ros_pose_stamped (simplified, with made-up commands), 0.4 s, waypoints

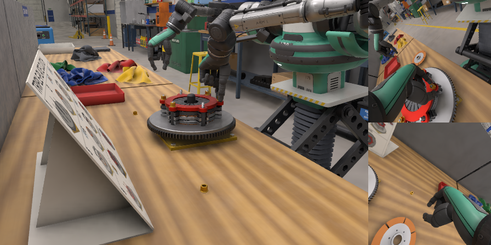R 450 -291 161, -1 0 -100, 99 -17 -1, 9, tips 15 29 125, 15 64 126, 6 43 74, -10 40 66, -22 39 60. L 379 43 121, -1 0 -100, 27 96 0, 9, tips 15 -30 124, 15 -64 126, 6 -44 74, -10 -40 66, -22 -40 59. Base. Camera 796 820 342, -35 -88 -32, -93 37 -1
right_pose: {position: {x: 0.4501, y: -0.2912, z: 0.1608}, orientation: {x: -0.764, y: -0.645, z: 0.003, w: 0.002}}
right_gripper: {position: 0.0093}
right_thumb: {thumb_x: 0.0152, thumb_y: 0.0295, thumb_z: 0.1246}
right_index: {index_x: 0.0151, index_y: 0.0643, index_z: 0.1257}
right_middle: {middle_x: 0.0062, middle_y: 0.0434, middle_z: 0.0740}
right_ring: {ring_x: -0.0101, ring_y: 0.0401, ring_z: 0.0665}
right_little: {little_x: -0.0216, little_y: 0.0389, little_z: 0.0599}
left_pose: {position: {x: 0.3794, y: 0.0426, z: 0.1214}, orientation: {x: -0.134, y: -0.991, z: 0.000, w: 0.005}}
left_gripper: {position: 0.0091}
left_thumb: {thumb_x: 0.0149, thumb_y: -0.0297, thumb_z: 0.1244}
left_index: {index_x: 0.0152, index_y: -0.0641, index_z: 0.1256}
left_middle: {middle_x: 0.0064, middle_y: -0.0435, middle_z: 0.0741}
left_ring: {ring_x: -0.0095, ring_y: -0.0400, ring_z: 0.0662}
left_little: {little_x: -0.0215, little_y: -0.0396, little_z: 0.0590}
base: {forward: 0.0000, left: 0.0000, turn_left: 0.000}

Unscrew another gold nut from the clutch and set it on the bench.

right_pose: {position: {x: 0.4501, y: -0.2916, z: 0.1606}, orientation: {x: -0.763, y: -0.646, z: 0.003, w: 0.003}}
right_gripper: {position: 0.0098}
right_thumb: {thumb_x: 0.0153, thumb_y: 0.0292, thumb_z: 0.1247}
right_index: {index_x: 0.0148, index_y: 0.0647, index_z: 0.1256}
right_middle: {middle_x: 0.0059, middle_y: 0.0429, middle_z: 0.0734}
right_ring: {ring_x: -0.0102, ring_y: 0.0400, ring_z: 0.0666}
right_little: {little_x: -0.0212, little_y: 0.0389, little_z: 0.0602}
left_pose: {position: {x: 0.3782, y: 0.0384, z: 0.1203}, orientation: {x: -0.534, y: -0.845, z: 0.000, w: 0.001}}
left_gripper: {position: 0.0093}
left_thumb: {thumb_x: 0.0142, thumb_y: -0.0299, thumb_z: 0.1244}
left_index: {index_x: 0.0152, index_y: -0.0635, index_z: 0.1255}
left_middle: {middle_x: 0.0064, middle_y: -0.0436, middle_z: 0.0742}
left_ring: {ring_x: -0.0095, ring_y: -0.0400, ring_z: 0.0663}
left_little: {little_x: -0.0215, little_y: -0.0386, little_z: 0.0600}
base: {forward: 0.0001, left: -0.0001, turn_left: 0.000}
